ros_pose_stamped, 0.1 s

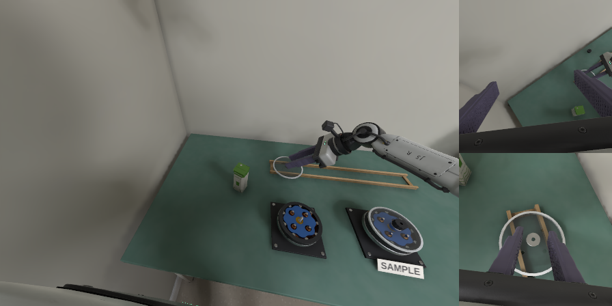R 614 -170 50, 24 58 -78, 92 -38 0, 42. L 587 184 602, 57 -31 -76, -48 -88 0, 128. Base. Camera 151 13 518, 71 11 -70, 16 -99 0
right_pose: {position: {x: 0.6142, y: -0.1701, z: 0.0505}, orientation: {x: -0.784, y: -0.524, z: -0.276, w: 0.187}}
right_gripper: {position: 0.0416}
left_pose: {position: {x: 0.5868, y: 0.1836, z: 0.6019}, orientation: {x: 0.909, y: -0.231, z: 0.337, w: 0.086}}
left_gripper: {position: 0.1280}
base: {forward: 0.0000, left: 0.0000, turn_left: 0.000}

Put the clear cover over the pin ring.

right_pose: {position: {x: 0.6148, y: -0.1680, z: 0.0375}, orientation: {x: -0.783, y: -0.525, z: -0.280, w: 0.185}}
left_pose: {position: {x: 0.5865, y: 0.1834, z: 0.6020}, orientation: {x: 0.909, y: -0.231, z: 0.337, w: 0.086}}
base: {forward: -0.0001, left: 0.0000, turn_left: 0.000}
